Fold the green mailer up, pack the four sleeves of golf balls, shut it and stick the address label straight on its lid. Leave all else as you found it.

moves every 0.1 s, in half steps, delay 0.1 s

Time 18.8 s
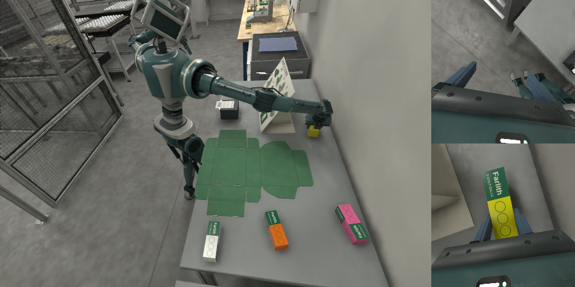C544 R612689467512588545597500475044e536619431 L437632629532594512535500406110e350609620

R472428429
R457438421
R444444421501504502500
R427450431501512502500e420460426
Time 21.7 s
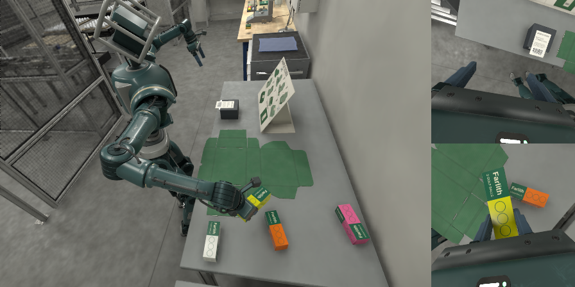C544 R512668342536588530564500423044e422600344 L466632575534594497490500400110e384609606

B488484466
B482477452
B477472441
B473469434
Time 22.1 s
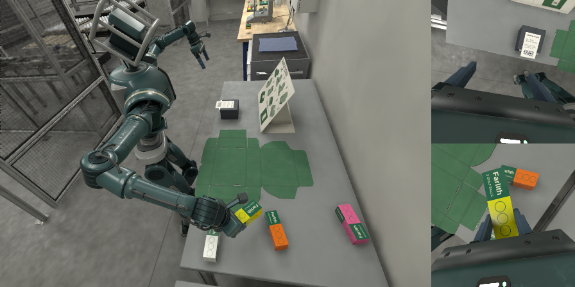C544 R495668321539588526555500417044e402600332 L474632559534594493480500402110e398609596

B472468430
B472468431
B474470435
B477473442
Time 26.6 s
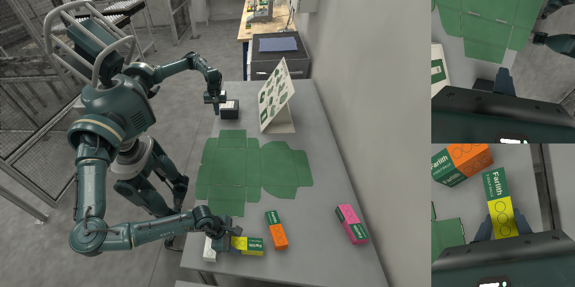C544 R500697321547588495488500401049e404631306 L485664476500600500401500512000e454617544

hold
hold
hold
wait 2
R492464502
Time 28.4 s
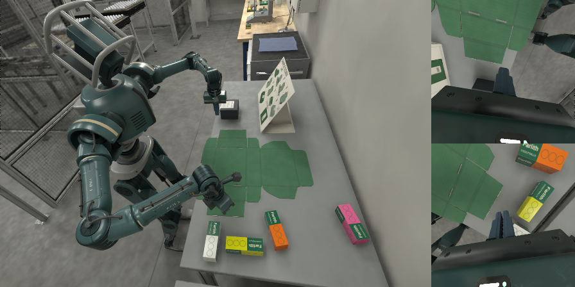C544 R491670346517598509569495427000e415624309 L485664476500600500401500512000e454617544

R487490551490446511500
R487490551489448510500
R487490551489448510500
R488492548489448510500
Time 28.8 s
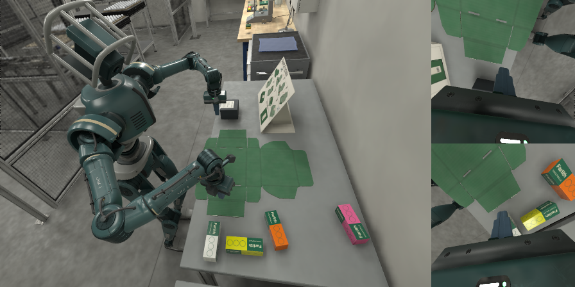C544 R487668359505600505593497465000e424624313 L485664476500600500401500512000e454617544

R490492543491454509500
R493494528494470505500
R495498513497486504500
hold
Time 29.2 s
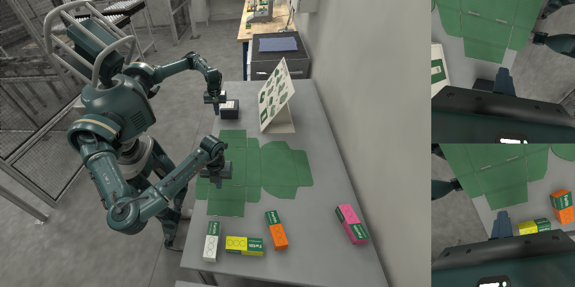C544 R486667365500600500599500487000e429624317 L485664476500600500401500512000e454617544

R501500502
hold
hold
R515524548513500498500e516510515 L485526460494500501500
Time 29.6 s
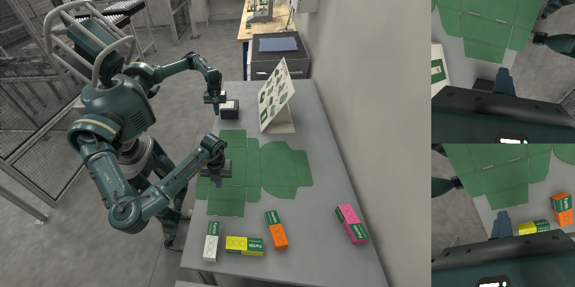C544 R486667366500600500599500488000e430624317 L485664476500600500401500512000e454617544

R531548596525500497500 L469554422486500502500
R539560617530500497500 L461568406483500502500
R539558617529500495500 L461566406483500502500
R535556619530502494500 L460564404483500502500
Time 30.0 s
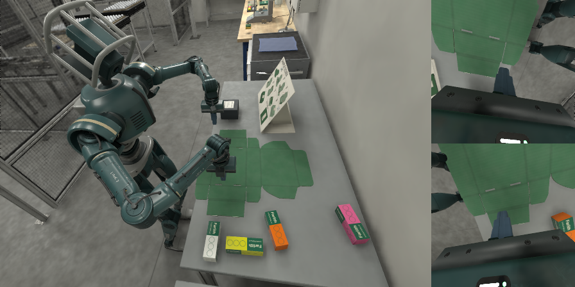C544 R493678388502598519599500489000e437632326 L477676458498599489401500512000e459625536

R535556619531502496500 L460564404483500502500
R536556611530500497500 L461564406482500500500
R533558604527500496500 L464562413482500500500
R522558583518502496500e515536550 L473562435487500502500
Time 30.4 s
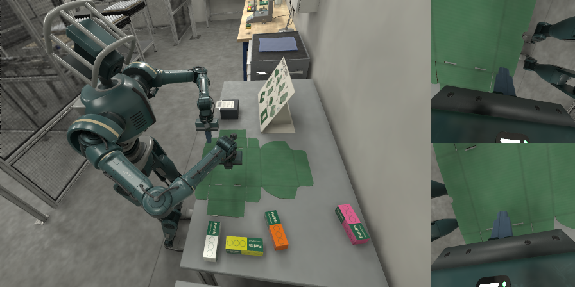C544 R500688409503593537599501489000e443643339 L470688440497598479401500512000e463636525

R513558558e511526541 L484558459494500501500
R508552534 L494548478
R502544519 L498536492
R502534508 L500528500
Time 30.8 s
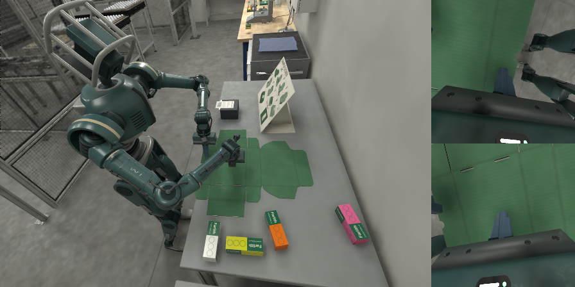C544 R502700420505591542599500488000e445647346 L467699432497597475401500511000e462642520

R499528503 L501522502
R500516500 L500512500
R498516501 L502506499
hold
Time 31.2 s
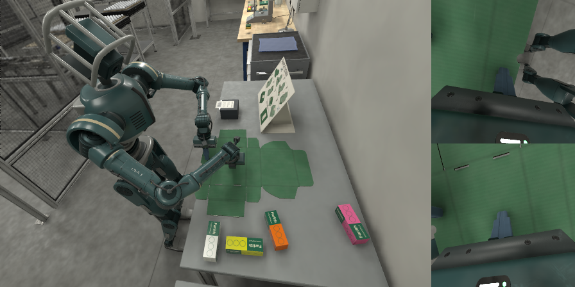C544 R502703421506590542599499488000e444648346 L467703432497597475401500511000e461643520

hold
R498522501 L485490501504498500500
R498526501 L462480500513498498500
L441484497522500496500e520492455
L432500497530500497500e523498433
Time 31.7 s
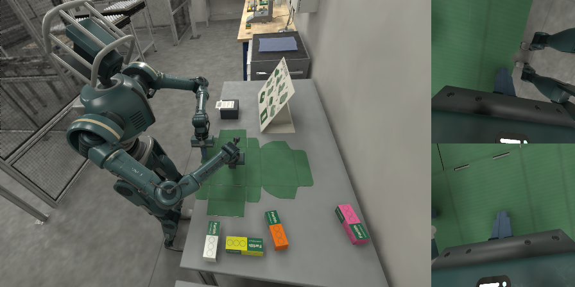C544 R502703421506590543599499488000e444649346 L459700432498599483401500511000e464643516

L457518499521500497500
L488532499509500500500
L512524501
L521510498
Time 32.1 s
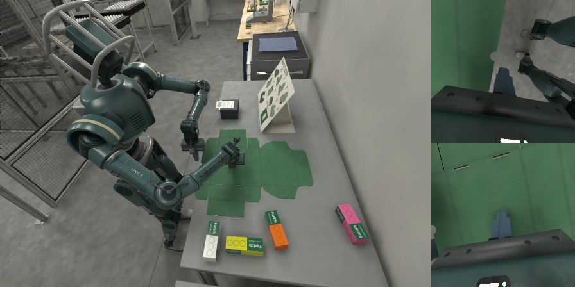C544 R502703421506590543599499488000e444649346 L453705431499600493401500511000e465645509

L525502497
L525500497
L517494498
L517488498
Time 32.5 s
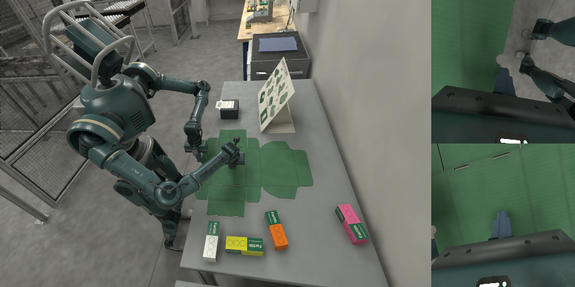C544 R503703421507590543599499487000e444649346 L456705431498600493401499511000e465644509

L514480498
L516474497
L518468496496500497500
L522464496495500498500
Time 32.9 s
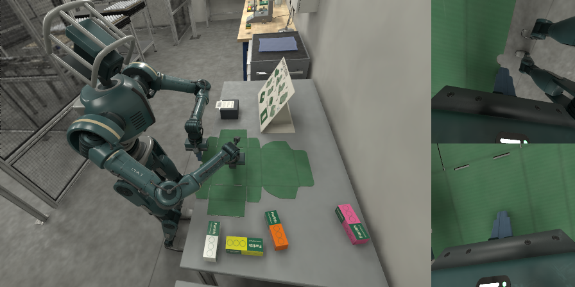C544 R503703421507590543599498487000e444649346 L457701431498600493401498511000e466642510

L530460494488500499500
L537460493482500500500
L546464493475500499500
L554470496471498501500
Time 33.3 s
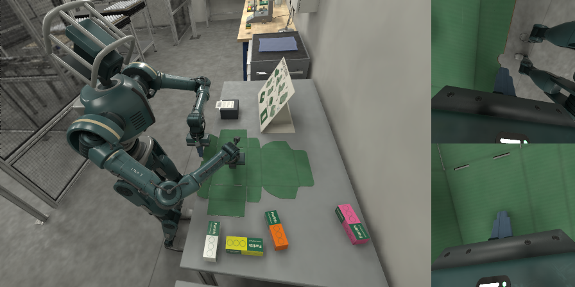C544 R503703421507590543599498487000e444649346 L461693430496599484401498512000e465639515

L562480499471498501500
L567494501473500500500
L569510504479500502500
L567518505483500502500
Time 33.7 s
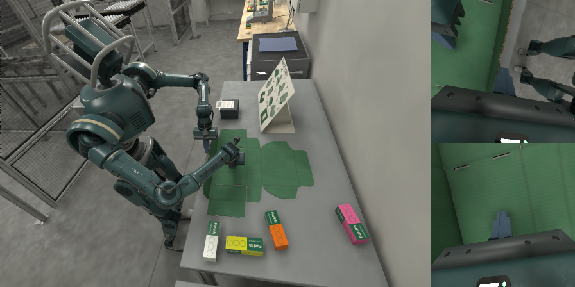C544 R503703421507590543599498487000e444649346 L474688430495593463401499512000e462639524

L562526503
L556536502
L545550501
L532556502
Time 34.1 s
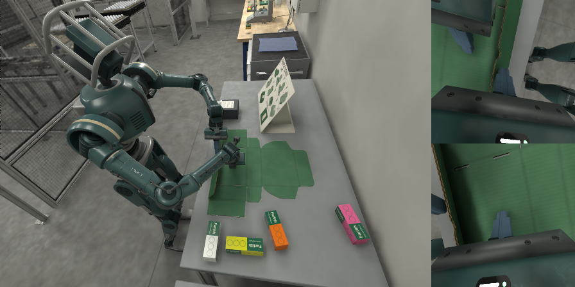C544 R503703421507590543599498487000e444649346 L485694430495591459401500512000e462641522

L519546502
L513538505503498501500
hold
R494528501498498505500 L509534505
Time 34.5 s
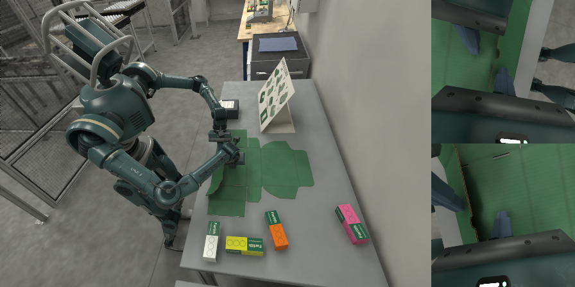C544 R503703421508590543599498487000e444649347 L487695430495591458401500512000e461642522

hold
hold
hold
hold
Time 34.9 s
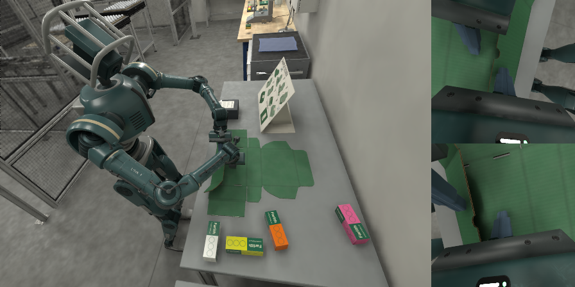C544 R503703421507590543599498488000e444649347 L487696429496591458401501511000e461643522

hold
hold
hold
L503524505
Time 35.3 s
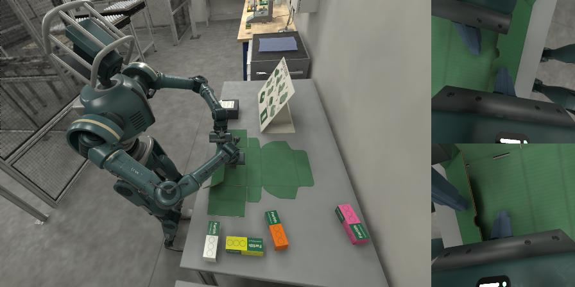C544 R503703421507590543599498488000e444649347 L487697429496591458401501511000e461643521

hold
hold
hold
hold
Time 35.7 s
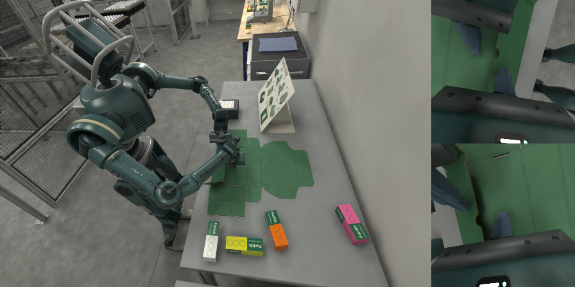C544 R503703421507590543599498488000e444649347 L488697429496591458401501511000e461643521

L473482513505500502500e501482515
L443450525507500501500
L428446535511500499500
L428466544512500501500
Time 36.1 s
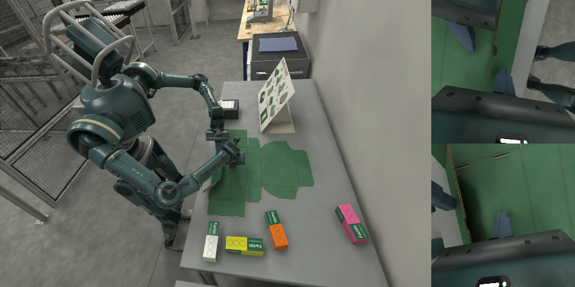C544 R503703421507590543599498488000e444649347 L477689434497593463401501511000e461638527

L431496560513500500500
L440520578513500500500
L456534592512500501500
L479538599510500502500
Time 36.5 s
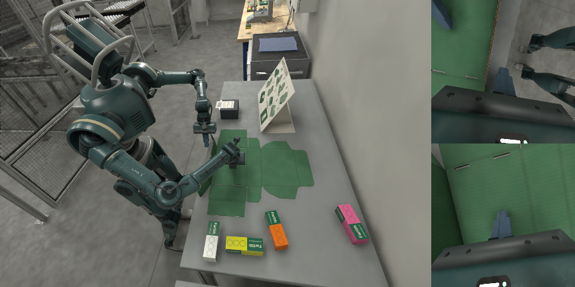C544 R503703421507590543599498488000e444649347 L465692449497596471401500511000e453637539

L522528592
L559514576
L579504553
L581502530e511486495
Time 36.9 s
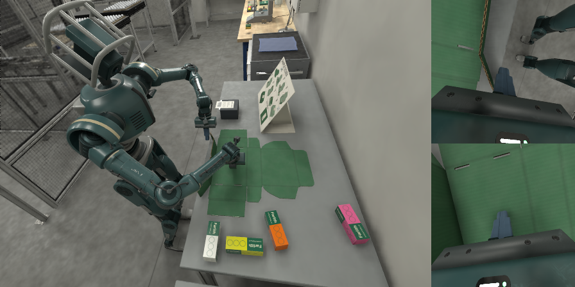C544 R503703421507590543599498488000e444649347 L472695465497596474401500511000e446633548

L581502503
L580502481
L569502458498500501500
L555502440494500501500
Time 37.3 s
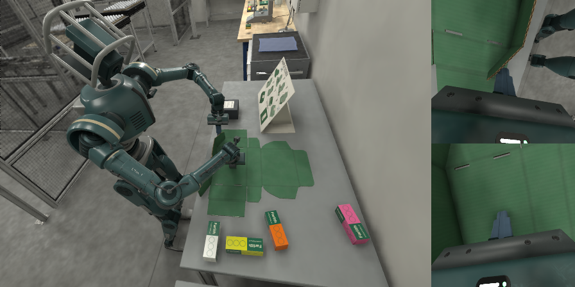C544 R503703421507590543599498488000e444649347 L488695464497596473401500511000e453634541

L534502428489500501500
L515502421487500500500
L489504423487500500500
L471504432487500500500
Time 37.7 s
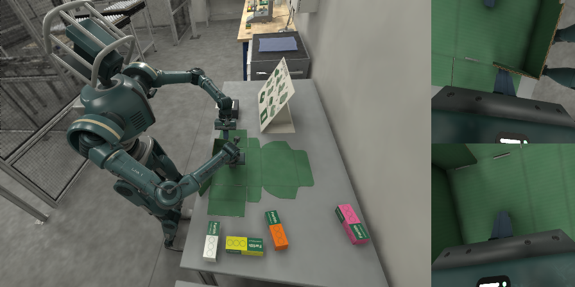C544 R503703421507590543599498488000e444649347 L494695449496594466401500512000e459638531

L462502449487500502500e499510494
L459502466490500503500e496506502
L464502480494500501500
L476498492498496501500
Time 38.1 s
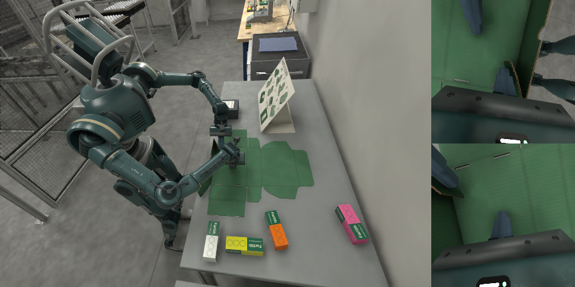C544 R503703421507590543599498488000e444649347 L485695439495591459401500512000e458640530

L519476517510482506500
L560454542520466510500
L562446550522454514500
L541454549520450513500
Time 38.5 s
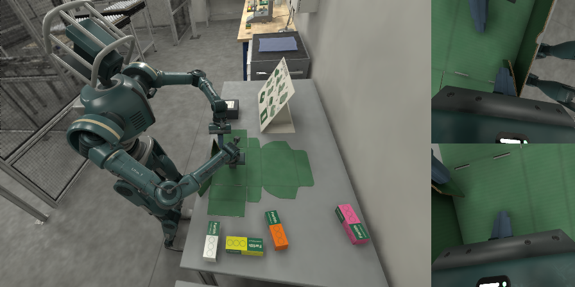C544 R503703421507590543599498488000e444649347 L491689444497594466400495494000e460634530

L530462548517448512500
L532466547515446513500
L543480543514446511500e506478499
L556496537515446508500e511480490
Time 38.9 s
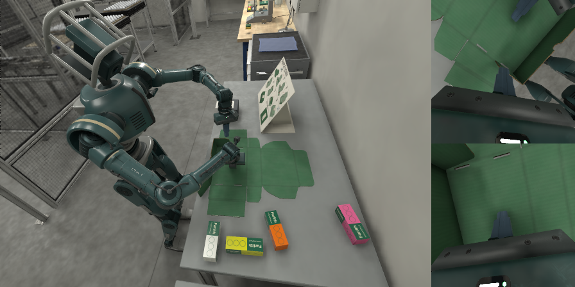C544 R503703421507590543599498488000e444649347 L497680454498597476411488456000e461629532

L566510535514446506500
L571516532513446505500
L574516533513446505500
L574516533515446504500
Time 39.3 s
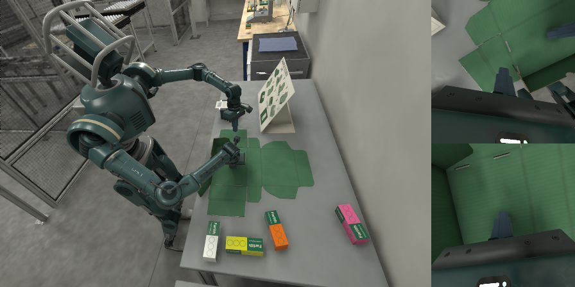C544 R503703421507590543599498488000e444649347 L511682461500599486436489424000e464628526

L572518534515446504500
L568522531512448503500
L560546529512450501500
L549568523511458499500
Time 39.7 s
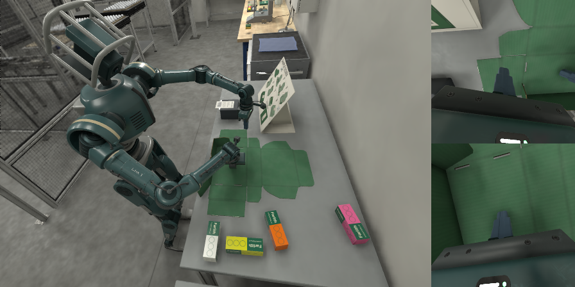C544 R503703421507590543599498488000e444649347 L527688469500600496476496403000e468628517

L531558514508474498500
L516530506504488498500
hold
hold
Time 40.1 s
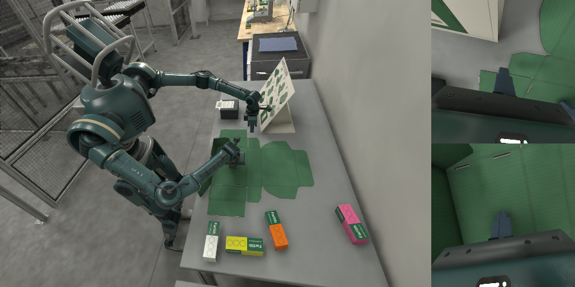C544 R503703421507590543599498488000e444649347 L531696471500600500489500401000e469631512

hold
hold
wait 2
L504506500
hold
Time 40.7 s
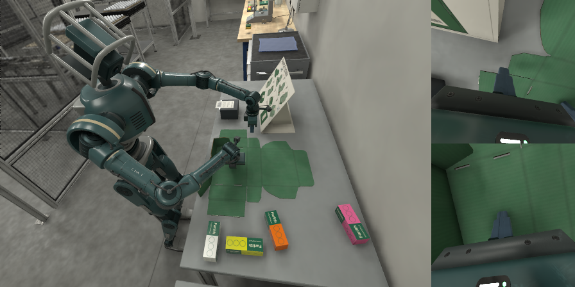C544 R503703421507590543599498488000e444649347 L531696471500600500488500401000e469631512

hold
hold
L502522495
L503540492e501510484
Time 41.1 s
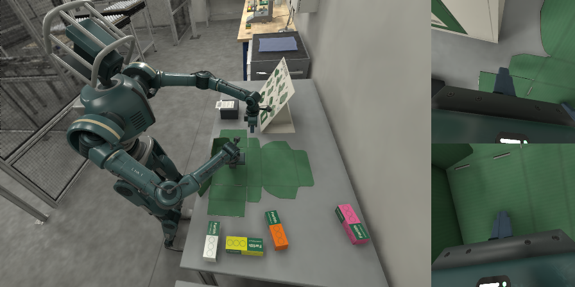C544 R503703421507590543599498488000e444649347 L531699470500600500488500401000e469632511

L502542495
L503530496
L501520493
L501508488
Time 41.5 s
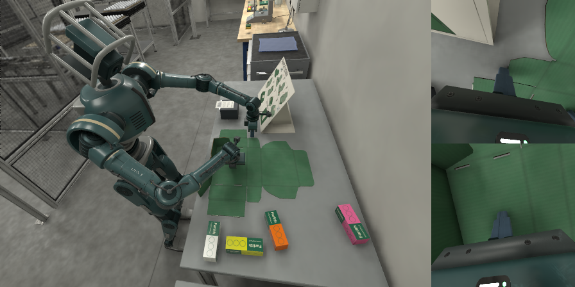C544 R503703421507590543599498488000e444649347 L531704469500600500488500401000e469634508

L501506484
L500506482
L500500487
L500494491
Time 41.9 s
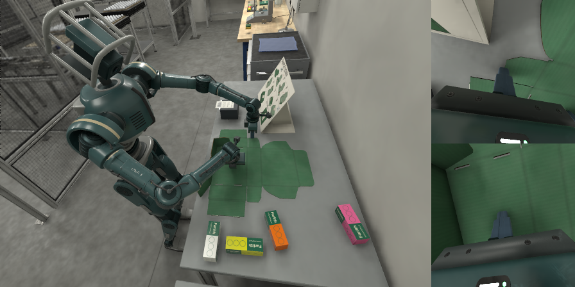C544 R503703421507590543599498488000e444649347 L530704466500600500488500401000e469634507

L503478496
L502464495
L501454484
L499448471
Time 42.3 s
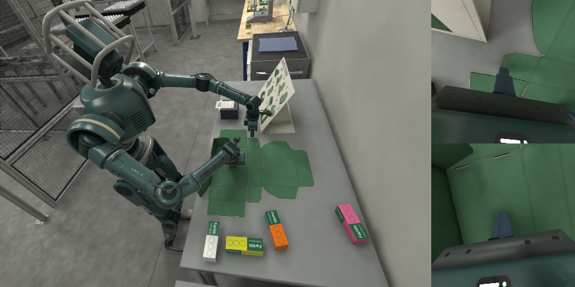C544 R503703421507590543599498488000e444649347 L530695464500600499488499401000e470631508

L498452454498500501500
L496460442494500501500
L496474431489500501500
L496488427486500502500e506494466
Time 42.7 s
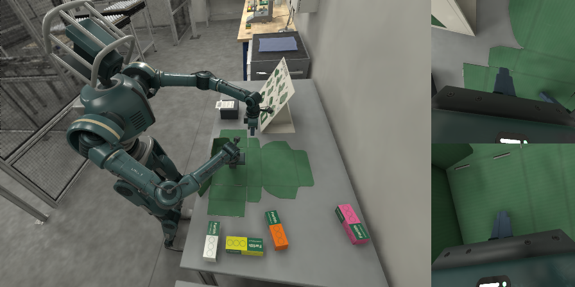C544 R503703421507590543599498488000e444649347 L529688453500600495488495401000e471628503

L495510425486500502500
L495528429486500502500
L495546440487500502500
L497556453489500501500
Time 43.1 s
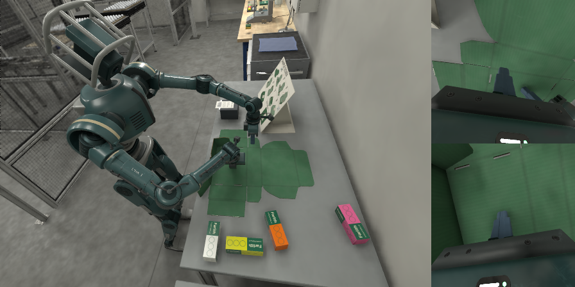C544 R503703421507590543599498488000e444649347 L527692438498599485489485402000e471631494

L499566465
L500558482
L503500512502500499500
L505436542504500500500
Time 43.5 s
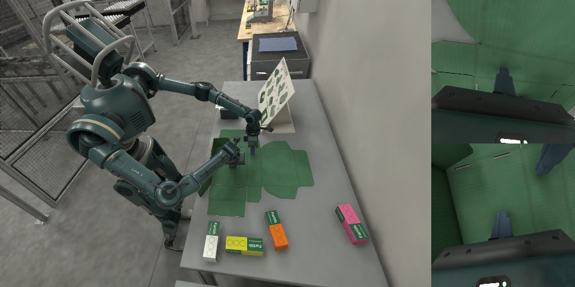C544 R503703421507590543599498488000e444649347 L527698436498599484489484402000e470635490

L503410570506500499500e511454577
L494422583509500500500
L480450596509500500500
L468476604510500502500
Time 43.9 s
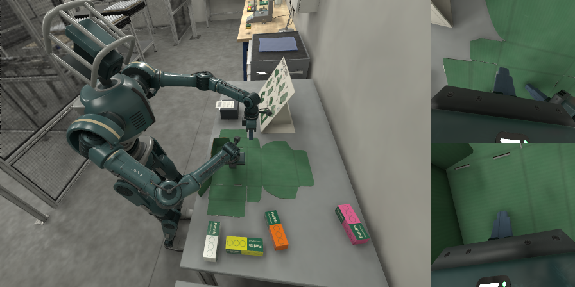C544 R503703421507590543599498488000e444649347 L524683454500599490488490401000e471628508

L460500610510498502500
L456516610510500502500e460498601
L453526609509500500500
L453532605507500501500
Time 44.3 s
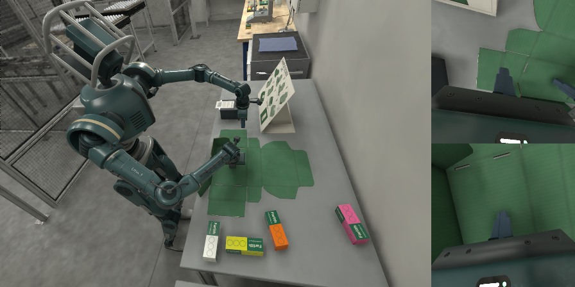C544 R503703421507590543599498488000e444649347 L514686477501600496489496401000e463627530

L457552590508500503500
L464564568
L479550539503500501500
L493524519
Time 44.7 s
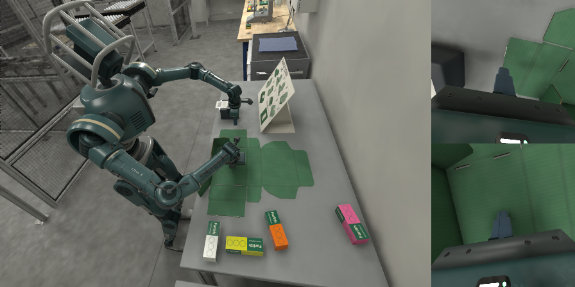C544 R503703421507590543599498488000e444649347 L508696490500600499489499401000e454631541

L500508504
hold
hold
L503522501
L502540499
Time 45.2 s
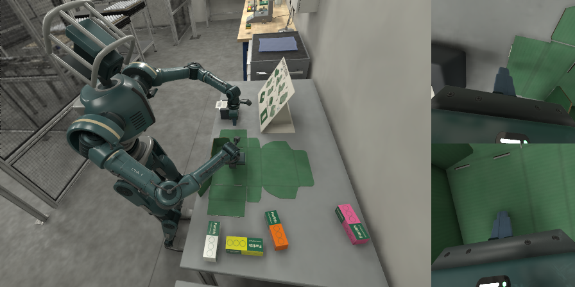C544 R503703421507590543599498488000e444649347 L508697490500600500489500401000e454631541

L501542497
L503532496
L503518492
L501508488
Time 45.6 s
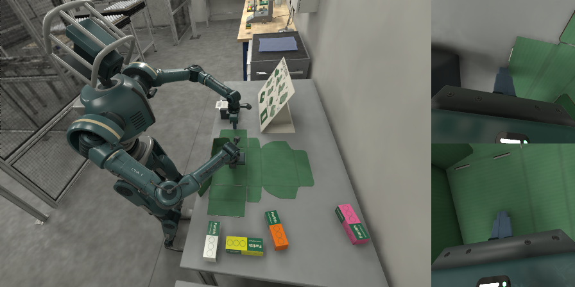C544 R503703421507590543599498488000e444649347 L508704490500600500489500401000e454634540

L500508482
L500508478
L499508480
L500504487
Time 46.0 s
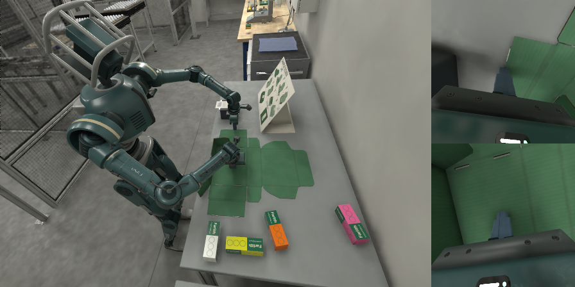C544 R503703421507590543599498488000e444649347 L508704488501600501489501401000e455634538

L500496491
L501486493e504488500
L502472495
L500466491
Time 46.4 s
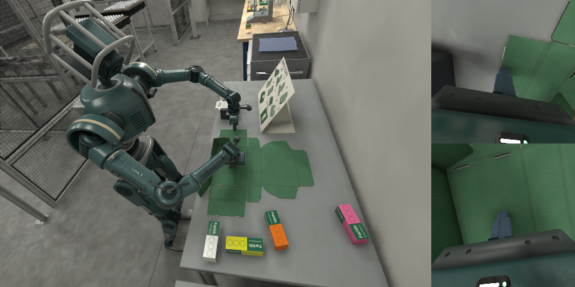C544 R503703421507590543599498488000e444649347 L507700486500600500489500401000e456632538

L499466485
L501466479
L501470470
L500478462
